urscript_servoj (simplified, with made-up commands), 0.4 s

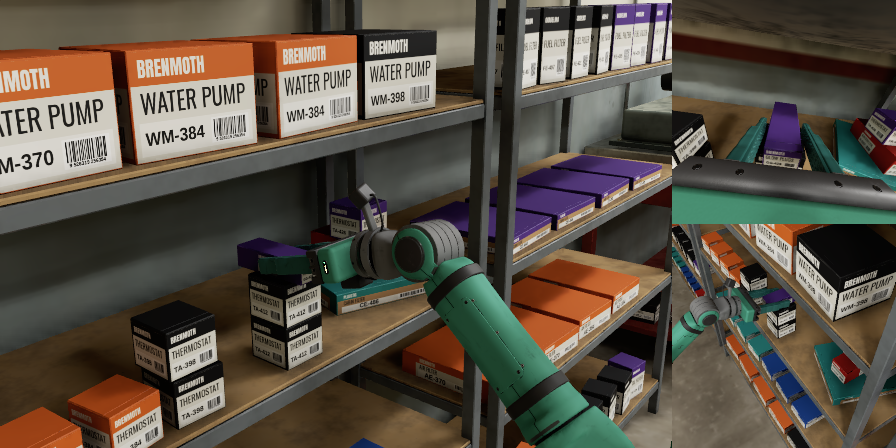R joints 15 43 57 113 -38 -54 -7, 339 -699 162, 0 -97 -26, -100 0 0, 64. Camera 1070 62 534, -71 -64 -29, -66 75 -2
servoj([0.2626, 0.7459, 1.0009, 1.9636, -0.6663, -0.9359, -0.1192])
rq_move(127)

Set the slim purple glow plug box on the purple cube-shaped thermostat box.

rq_move(143)
